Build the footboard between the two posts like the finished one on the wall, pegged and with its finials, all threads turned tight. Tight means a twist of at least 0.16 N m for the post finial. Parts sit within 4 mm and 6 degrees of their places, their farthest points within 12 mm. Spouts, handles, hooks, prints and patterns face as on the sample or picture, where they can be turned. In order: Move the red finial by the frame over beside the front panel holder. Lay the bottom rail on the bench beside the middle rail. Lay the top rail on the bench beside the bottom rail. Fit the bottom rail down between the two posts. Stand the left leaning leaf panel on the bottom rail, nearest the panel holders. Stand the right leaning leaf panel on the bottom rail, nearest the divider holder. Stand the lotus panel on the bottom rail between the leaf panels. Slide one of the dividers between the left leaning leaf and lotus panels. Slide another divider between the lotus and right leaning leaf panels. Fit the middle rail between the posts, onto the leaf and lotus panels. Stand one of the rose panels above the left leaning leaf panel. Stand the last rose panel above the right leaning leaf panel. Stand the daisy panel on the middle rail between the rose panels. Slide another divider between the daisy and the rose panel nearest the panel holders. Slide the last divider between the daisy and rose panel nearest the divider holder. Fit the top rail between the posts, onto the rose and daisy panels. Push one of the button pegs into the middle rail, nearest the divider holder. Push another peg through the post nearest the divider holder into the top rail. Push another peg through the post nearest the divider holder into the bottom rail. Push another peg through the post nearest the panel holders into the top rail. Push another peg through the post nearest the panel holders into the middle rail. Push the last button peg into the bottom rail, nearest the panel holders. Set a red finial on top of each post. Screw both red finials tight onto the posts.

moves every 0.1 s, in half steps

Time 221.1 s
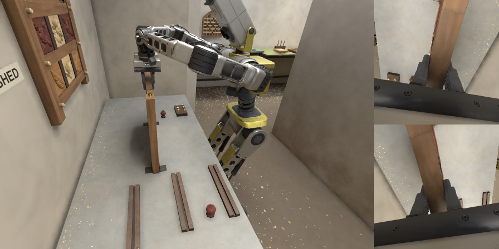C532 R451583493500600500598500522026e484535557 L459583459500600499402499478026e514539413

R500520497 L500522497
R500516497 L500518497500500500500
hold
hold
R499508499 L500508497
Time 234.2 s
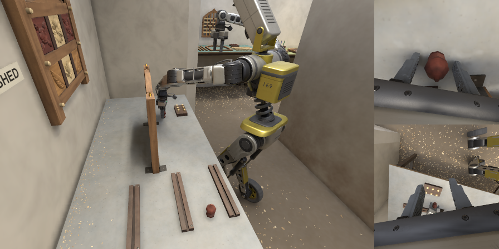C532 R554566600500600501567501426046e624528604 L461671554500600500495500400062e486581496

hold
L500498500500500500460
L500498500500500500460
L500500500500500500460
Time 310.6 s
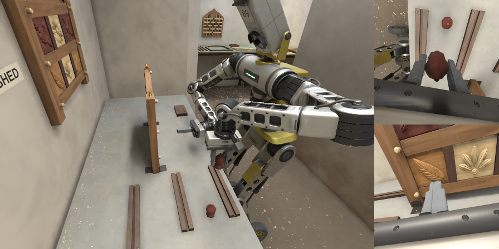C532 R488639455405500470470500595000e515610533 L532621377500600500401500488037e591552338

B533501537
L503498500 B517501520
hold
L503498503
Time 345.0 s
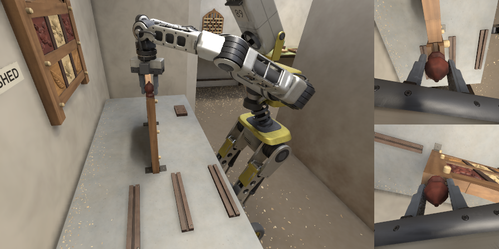C532 R443574529500600500560500420038e506538558 L466573423500600500597500478037e533530397

R500500500500558500500e504492498 L500500500500618500500e499506499
R500500500500558500500 L500500500500618500500
R501500499500558500500 L500500500500616500500
R501500499500556500500 L500500500500616500500
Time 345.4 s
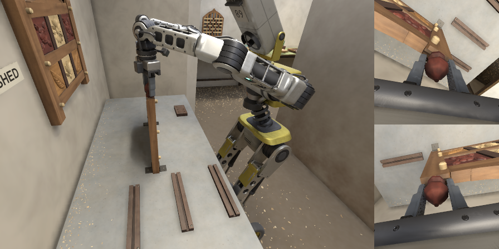C532 R443574529500600500521500402038e507537557 L466573423500600500546500411037e532532396

R501500499500556500500 L500500500500618500500e499504499
R501500499500558500500 L500500500500618500500
R501500499500558500500 L500500500500616500500
R501500499501556499500e503492497 L499500499500616500500e499504499
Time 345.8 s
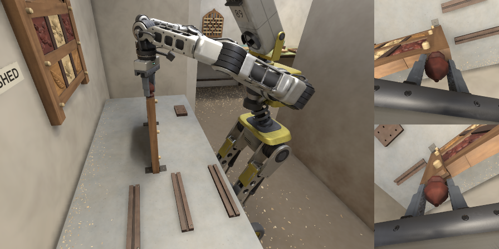C532 R443574529500600500478500402038e507537558 L466573423500600500463500407037e531533396

R501500499500556500500 L500500497500618500500
R501500499500558500500 L500500497500618500500
R500500497500558500500 L500500497500618500500
R500500497500558500500 L499500499499616501500e500504500
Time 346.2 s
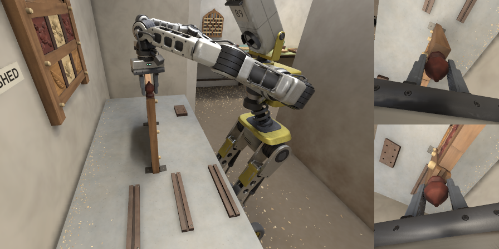C532 R443574529500600500441500420038e507536557 L466573423500600500405500469037e531535395

R500500497500552500500 L499500499499604501500
R500500497500544500500e501494499 L499500499500586500500
R500500497500542500500 L500500497500572500500
R500500497500550500500 L499500499500564500500
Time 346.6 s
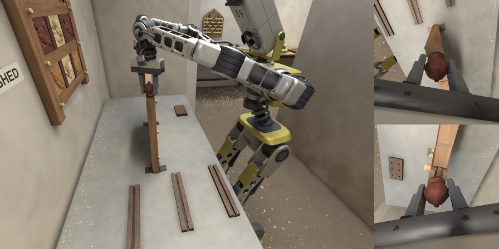C532 R443574529500600500418500443039e507535557 L466573422500600499405500531038e531536395

R500500497500568500500 L500502500500572500500
R499498499500590500490e501490496 L500502503500590500490e500500500
R499498499500592500500 L500502500500592500500
R499498499500576500500 L500502500500578500500
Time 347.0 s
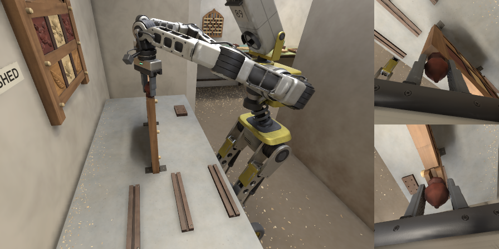C532 R443574529500600500400500494039e508534557 L466573422500600500436500577038e530536395

R499498499500556500500 L503502500500556500500
L501502499500528500500
R500498500500510500500
L501502499500502500504
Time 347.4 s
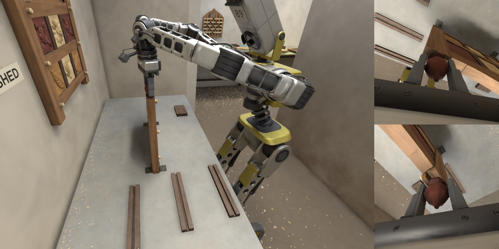C532 R443574529500600500402500518038e508534557 L466573423500600500457500590037e530537395

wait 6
R500496500
hold
hold
L501502499500522500500
L501502499500538500500
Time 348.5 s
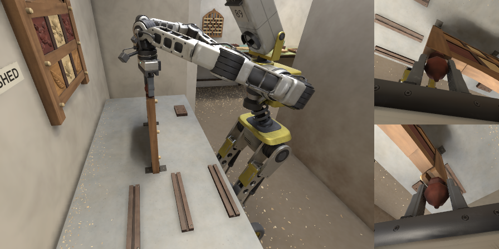C532 R443574529500600500402500518038e508534557 L466573423500600500462500592038e530537395

L501502499499530499500
hold
hold
R500496500500502500524 L501502499500504500524
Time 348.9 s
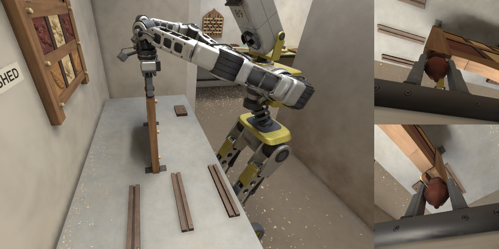C532 R443574529500600500402500518038e508534557 L466573423500600499473501596037e530537395

hold
hold
hold
R500500500 L500498500
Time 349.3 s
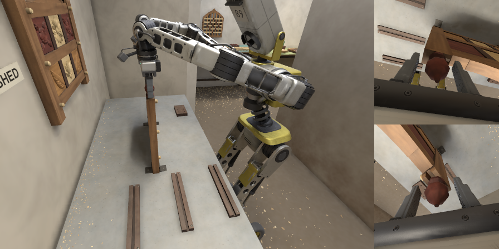C532 R443573529500600500402500519062e508534557 L466574422500600499474501597061e530537395

R500486500 L500484500
R500468500 L501466501
R504450501e505474486 L504448501
R507440504500500500540 L508440500500500500540
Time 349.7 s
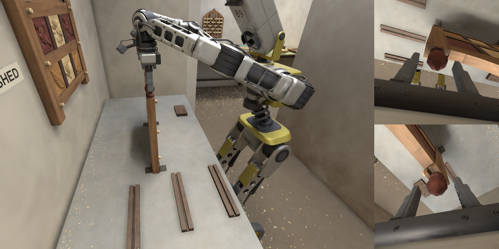C532 R443565529500600500402500519062e508531555 L467565423500600499475500597063e531534398

R520446513501500501540 L524446497500500500540
R537462522500500500540 L542462495500500500533e523470456
R556480534500500500512 L563480490e534474420
R569492543 L580492489e542476409
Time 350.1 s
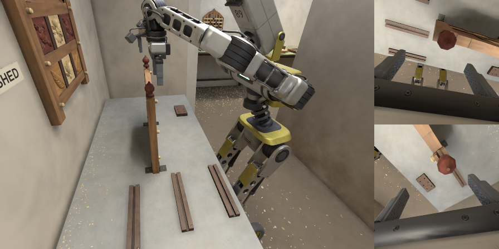C532 R452558535499600500402499519110e513530559 L477558421500600499475501597109e535529390

R573500547 L586498489e550474415
R569500546e547532556 L584500490e549478428
R556502537e542520540 L568502491e537488447
R539500525e534506525 L546502493
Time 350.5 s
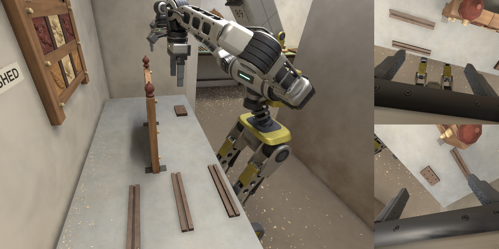C532 R466558544499600500402499519110e523536571 L493558419499600499475501597109e545524375

R522500512e519500512 L524500497
R507500504e507498504 L508500500
hold
hold
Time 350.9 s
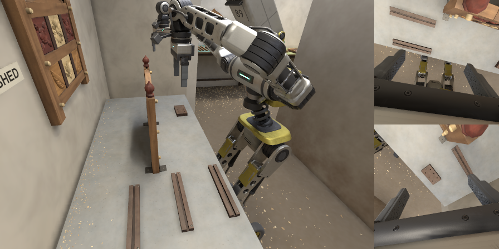C532 R468558545500600500402500519110e526536573 L495558419500600499474500597109e547524372

hold
R500500500 L500500500
hold
R500502500
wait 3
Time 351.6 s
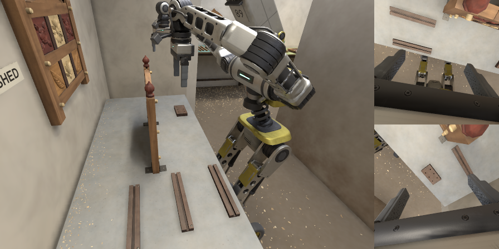C532 R468559545500600500402500519110e526536573 L495558419500600499475501597109e547524372

hold
hold
hold
hold
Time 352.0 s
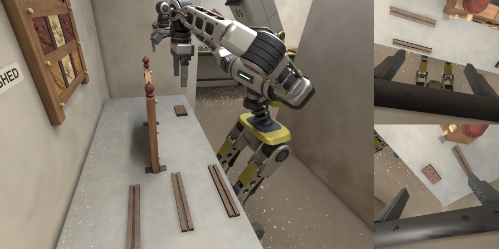C532 R468559545500600500402500519110e526536573 L495558419500600499474501597109e547524372

hold
hold
hold
hold
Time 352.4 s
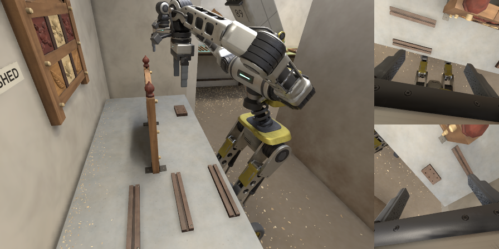C532 R468559545500600500402500519110e526536573 L495558419500600499475501597109e547524372

done
